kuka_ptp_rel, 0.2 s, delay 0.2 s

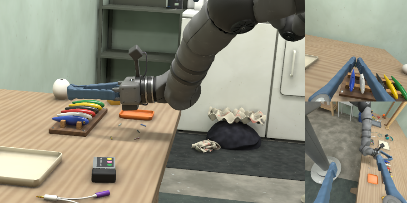R joints 21 50 4 122 -110 118 -105, 396 -222 308, 2 79 -62, 91 24 34, 124. L joints 73 4 -124 72 14 -89 -25, 730 -2 98, 99 0 -11, 0 -100 2, 2. Camera 439 1130 362, 9 -97 -23, -99 -10 6

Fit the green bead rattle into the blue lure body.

L: PTP_REL {A1 0.05, A2 -0.03, A3 0.00, A4 0.04, A5 0.14, A6 0.06, A7 -0.29}
L: GRIP(0.5)
